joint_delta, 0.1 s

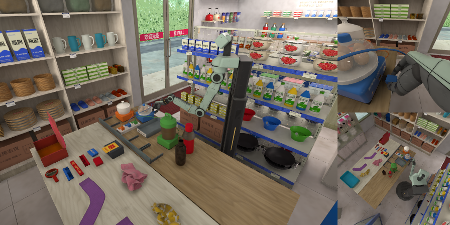R joints 17 13 100 3 -64 43, 708 -130 41, 42 35 -83, 66 -75 2, 10, tips 19 36 148, 22 77 150, 8 54 76, -13 52 67. Torso joints 576. Base. Camera 318 1627 1043, 11 -86 -49, -99 -12 -1

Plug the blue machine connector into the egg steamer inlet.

R490502495486505516490t503526491i503473490m500499501r500500500 B500500500
